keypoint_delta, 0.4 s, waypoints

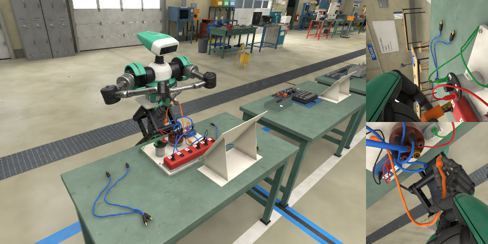R -26 566 1324, 54 14 83, -46 88 15, 72, tips 15 -12 123, 16 105 124, 6 44 75, -10 40 66, -21 39 59. L -90 716 1315, 49 60 -63, 78 2 63, 3, tips 16 -34 124, 16 -60 125, 6 -45 62, -10 -43 56, -22 -42 51. Base. Camera 917, 2 48 88, 100 -4 0

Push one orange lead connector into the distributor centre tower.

R502509497503496498499504500t500500501i500500500m500500500r500500500l501500500 L502510497498500499505500504t502488497i502512496m500500500r500501500l500500500 B500500500
